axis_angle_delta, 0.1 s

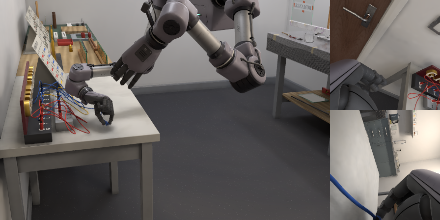R 392 -133 35, 23 69 -69, -81 52 26, 0, tips 13 36 124, 21 58 126, 5 44 68, -11 40 60, -27 38 55. L 498 250 369, -33 -83 -46, -84 2 55, 96, tips 15 12 123, 26 -105 124, 5 -106 125, -16 -106 122, -40 -102 103. Base. Camera 1106 1292 648, -54 -77 -34, -82 58 0

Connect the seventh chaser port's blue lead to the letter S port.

right position: 0.0 0.0 -0.2; gripper: 0.0; thumb: 0.2 0.6 -0.2; index: 0.0 -0.6 -0.2; middle: 0.0 0.0 -0.1; ring: 0.0 0.1 0.0; little: 0.0 0.1 -0.1
left position: 0.0 0.0 0.0; middle: 0.0 0.0 0.0
base: 0.0 0.0 0.0
